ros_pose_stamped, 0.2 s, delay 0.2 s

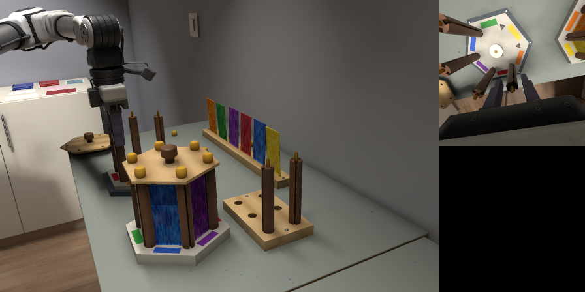R 547 13 126, 0 0 -100, 14 -99 0, 38. Base. Camera 551 -798 388, 25 90 -35, 96 -29 -5
pose: {position: {x: 0.5475, y: 0.0129, z: 0.1263}, orientation: {x: 0.997, y: 0.071, z: -0.001, w: 0.001}}
gripper: {position: 0.0384}
base: {forward: 0.0000, left: 0.0000, turn_left: 0.000}

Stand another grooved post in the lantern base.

pose: {position: {x: 0.5603, y: 0.0021, z: 0.1918}, orientation: {x: 0.995, y: 0.102, z: 0.000, w: 0.001}}
base: {forward: -0.0001, left: -0.0001, turn_left: 0.000}
